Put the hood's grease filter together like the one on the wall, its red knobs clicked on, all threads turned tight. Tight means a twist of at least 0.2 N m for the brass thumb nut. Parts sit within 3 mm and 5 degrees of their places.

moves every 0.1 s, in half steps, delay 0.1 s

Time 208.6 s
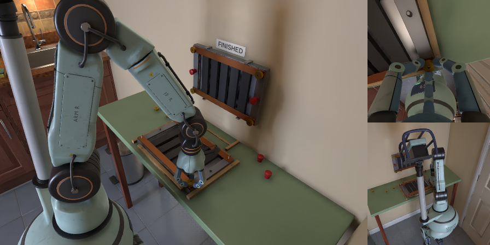C537 R505657379500600500484500401020t500482646i516509646m484510646e454525367

R500496500500516500500t500516492i480492489m517487489
R500496500500532500500t500519491i476490486m521485486
R500496500500536500500t500519490i475489485m521484485
R501496498498536499500
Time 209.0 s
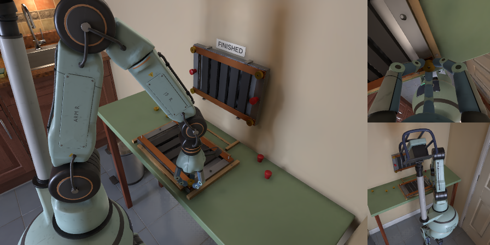C537 R505657379500600500466500406020t500483646i516509646m484509646e454525367

R501496498498536499500
R500496500500536500500
R500496500500538500500
R501496498500538500500
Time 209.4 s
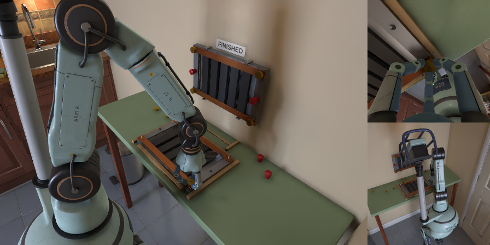C537 R505657379500600500445500416020t500483646i516508646m484509646e454525367

R501496498500538500500
R501496498500536500500
R500496500500536500500
R498496499500536500500
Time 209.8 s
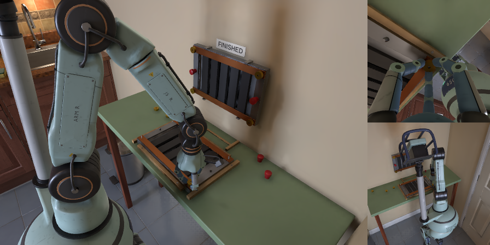C537 R505657379500600500422500437019t500483646i517508647m485509646e454525367

R499496497500536500500i473491484
R501496498500534500500
R501496498500522500500
hold
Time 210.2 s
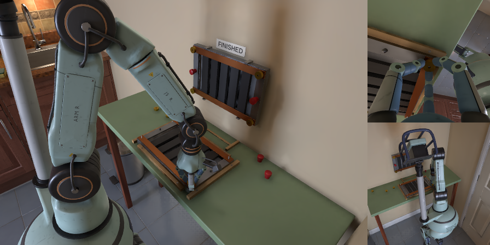C537 R505657379500600500410500456019t500483646i517507647m485509646e454525367

hold
Rt500514493i478494489m515488491
R499498497500492500500t500505498i492498497m505496497
R499498497500456500500t500499500i501500500m499500500
R501498498500420500500t500497500i502501500m497501500
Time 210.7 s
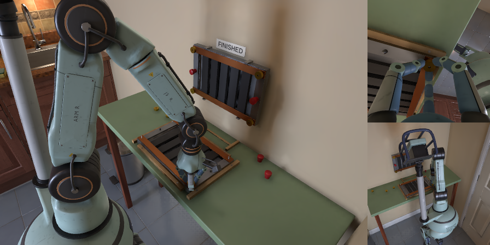C537 R505657379500600500413500450021t500482647i518508647m484509646e454525367

R500498500500404500500t500496500i503501500m498502500
R500500500500402500500
R500500500500400500500
R500500500500400500500t500499500i500501500m499501500
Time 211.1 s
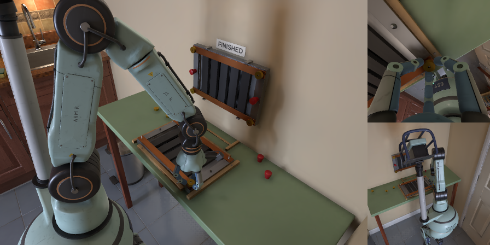C537 R505657379500600500468500405028t500478647i521509647m482511646e454525367

R500500500500402500500i500502500
R500500500500402500500
R500500500500404500500
R500500500502400501500t500499500i500501499m499500500
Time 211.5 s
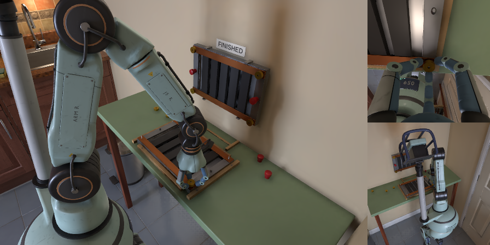C537 R505657379500600499541499409029t500478647i521511647m481511646e454525367

R500500500502402501500
R500500500500408500500
R500500500500444500500
R500500500500480500500
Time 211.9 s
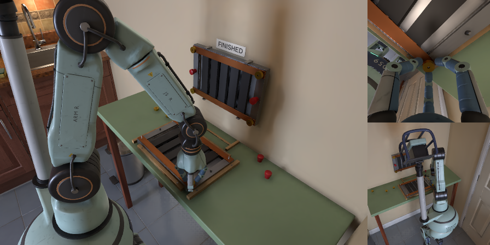C537 R505657379500600500589500455030t500477647i520511646m480511646e454525367

hold
Ri499500500
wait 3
R500502500
hold
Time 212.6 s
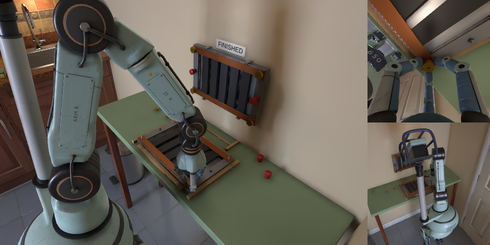C537 R505657379500600500591500459030t500477647i520511646m480511646e454525367

hold
hold
Rt500505500i497498500m504498500
R500500500500502500500
Rt500505500i497498500
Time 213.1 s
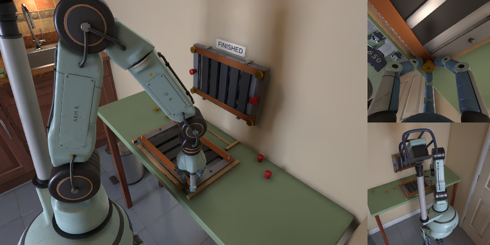C537 R505657379500600500591500458027t500479647i519511646m481511646e454525367

R500500500500502500500t500501500i496498500m499500500
R500500500
R500500500500504500500t500502499i499500500m502499499
R500500500500518500500t500510496i492495496m511494496
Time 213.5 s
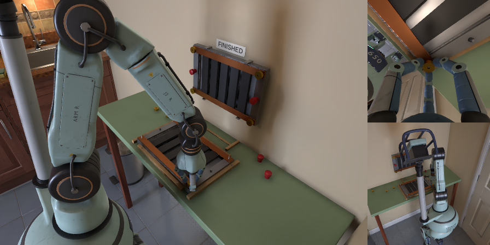C537 R505657379500600500590500456024t500480647i516509647m481511646e454525367

R500500500500532500500t500513494i487493493m515491493
R500500500500538500500t500514494i485491491m516490492
R500500500500540500500i483492490m515489491
R500500500500540500500t500514493i481493489m515487490
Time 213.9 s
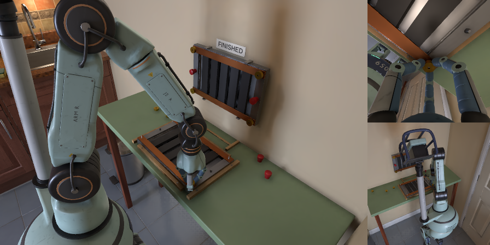C537 R505657379500600500578500437020t500483646i517506646m485512646e454525367

R500500500500540500500t500515492i478494488m516484489
R500498500500540500500t500517491i475494486m517482487
R500498500500538500500t500518490i473495485m517480486
R500498500500530500500t500518491i472497486m516478487
